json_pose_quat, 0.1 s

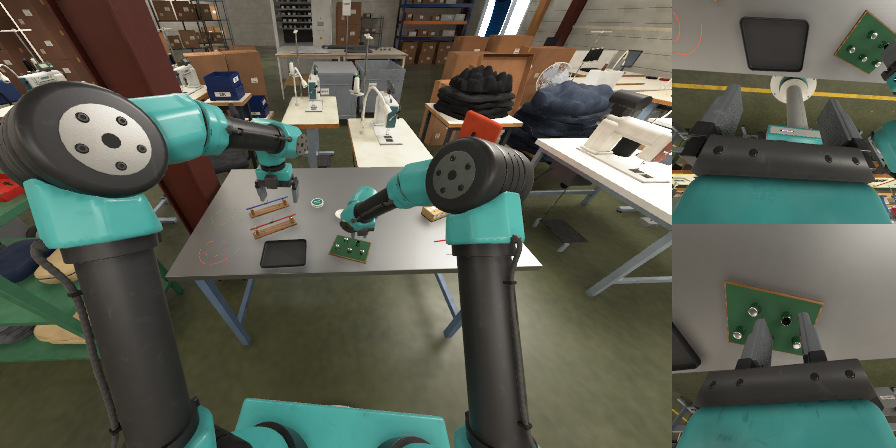R 672 -35 76, 25 4 -97, 14 -99 0, 35. L 622 229 270, 0 0 -100, 0 -100 0, 94. Camera 53 6 687, 73 6 -68, 8 -100 0
{"right": {"position": [0.672, -0.035, 0.076], "rotation": [0.009, -0.989, -0.071, -0.128], "gripper": 0.035}, "left": {"position": [0.622, 0.229, 0.270], "rotation": [0.001, 1.000, 0.000, 0.000], "gripper": 0.094}}

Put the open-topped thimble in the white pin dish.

{"right": {"position": [0.671, -0.035, 0.064], "rotation": [0.009, -0.988, -0.075, -0.132]}}
